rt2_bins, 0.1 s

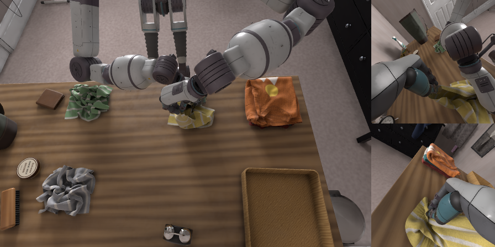R 507 191 801, 0 -2 -100, 21 98 -2, 0, tips 21 44 152, 30 59 154, 7 57 152. L 647 128 988, -1 1 -100, 0 100 1, 0, tips 21 -48 154, 30 -63 155, 11 -63 156. Base. Camera 1000 196 1641, -41 -6 -91, -1 100 -6

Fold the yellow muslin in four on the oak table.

0 128 128 128 128 128 128 255 128 128 128 128 128 128 128 128 128 128 128 128 128 128 128 255 128 128 128 128 128 128 128 128 128 128 128 128
